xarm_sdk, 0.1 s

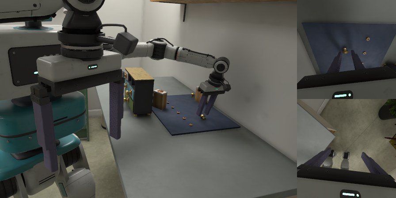R 429 -96 261, 0 0 -100, 0 -100 0, 128. L 310 672 46, -23 6 -97, -39 -92 3, 39. Base. Camera 735 -311 497, -58 73 -36, 77 63 6
right.set_servo_cartesian([429.5, -96.0, 260.8, -179.9, 0.0, -0.1])
right.set_gripper_position(850)
left.set_servo_cartesian([309.8, 672.2, 45.9, 178.0, 13.5, -23.6])
left.set_gripper_position(261)
base.move(0.0, 0.0, 0.0)

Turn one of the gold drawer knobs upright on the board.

right.set_servo_cartesian([429.4, -96.0, 260.9, -179.9, -0.1, 0.0])
left.set_servo_cartesian([309.6, 673.1, 46.7, 177.4, 0.4, -24.2])
